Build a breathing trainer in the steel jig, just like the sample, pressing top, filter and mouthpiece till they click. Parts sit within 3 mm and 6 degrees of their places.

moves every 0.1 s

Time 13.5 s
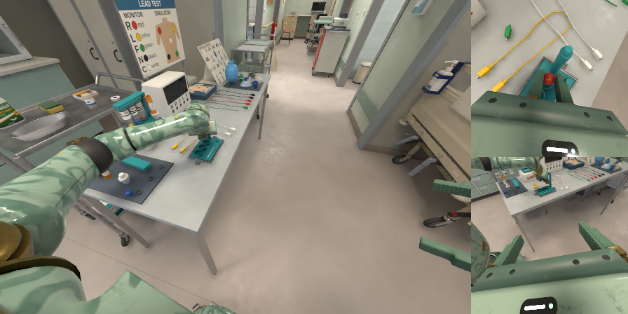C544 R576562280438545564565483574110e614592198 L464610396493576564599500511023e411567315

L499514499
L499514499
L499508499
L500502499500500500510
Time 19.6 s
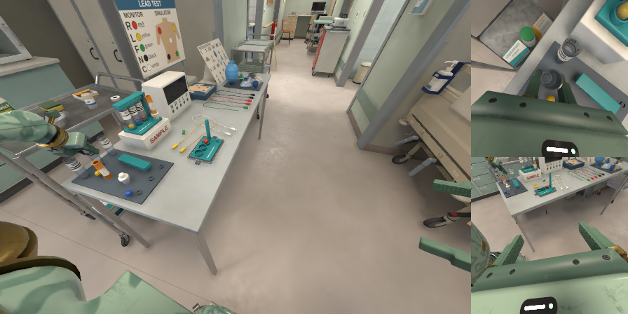C544 R577562280438545564565483574110e614592198 L360603361494587550599500512031e368529266

L525470506
L540482511502500500500
L550493514502500500500
L554497515503501500500
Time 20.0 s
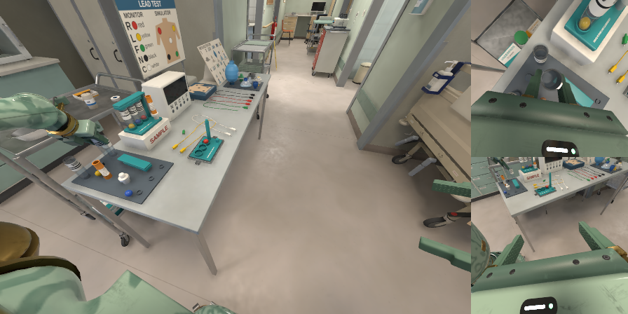C544 R576562280438545564565483574110e614592198 L375595365493585551599500513031e368528267

L555498515503501500500
L555499515503500500500
L554499515503500500500
L554499515
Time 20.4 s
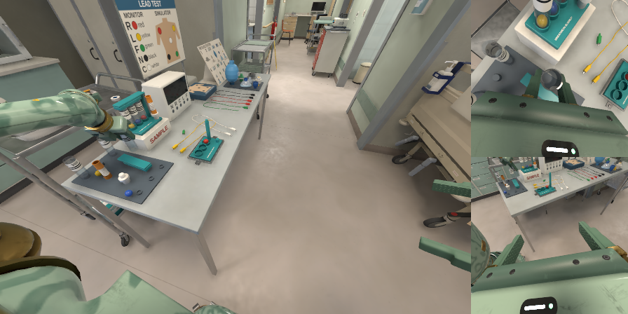C544 R576562280438545564565483574110e614592198 L398595371493583555599500512031e370535277

L555498515503501500500
L555498515
L554498514503500500500e522525535
L554499514503500500500e526524535
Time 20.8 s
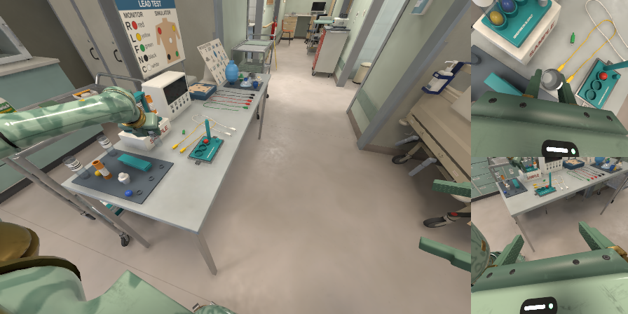C544 R576562280438545564565483574110e614592198 L421594378494582557599500512031e377546291

L555498515503501501500
L555499514503501500500
L554498515503500500500
L554499514503500500500
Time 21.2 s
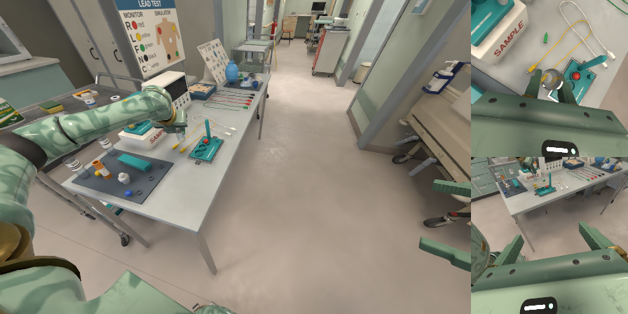C544 R576562280438545564565483574110e614592198 L444594384494580560599500511031e391556305

L552500513503500501500
L547503512503500500500
L535507509502501500500
L518511504
